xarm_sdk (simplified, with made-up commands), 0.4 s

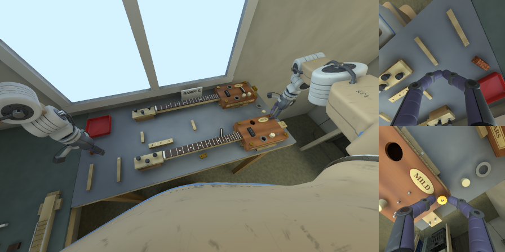R 397 -587 66, -1 0 -100, 77 -64 0, 24, tips 0 -21 146, 0 20 146. L 368 308 127, 0 0 -100, 52 85 0, 0, tips 0 8 145, 0 -5 146. Base. Head -14 57. Camera 84 -18 644, 52 -13 -84, -25 -97 0
right.set_servo_cartesian([397.0, -587.5, 65.8, -179.7, 0.3, 50.5])
right.set_gripper_position(162)
right.move_thumb(0.0, -20.7, 146.0)
right.move_index(0.0, 19.9, 146.4)
left.set_servo_cartesian([368.4, 308.0, 126.7, -179.9, 0.1, 148.6])
left.set_gripper_position(0)
left.move_thumb(0.0, 8.5, 145.2)
left.move_index(0.0, -5.0, 146.3)
base.move(0.0, 0.0, 0.0)
head.move(-14.3, 57.3)

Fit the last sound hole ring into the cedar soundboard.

right.set_servo_cartesian([396.4, -587.5, 75.9, -179.7, 0.3, 50.5])
right.set_gripper_position(168)
right.move_thumb(0.0, -21.2, 146.0)
right.move_index(0.0, 20.0, 146.4)
left.set_servo_cartesian([368.4, 308.0, 126.7, -179.8, 0.1, 148.6])
left.move_thumb(0.0, 6.8, 144.3)
left.move_index(0.0, -1.5, 144.9)
base.move(0.1, 0.0, 0.0)
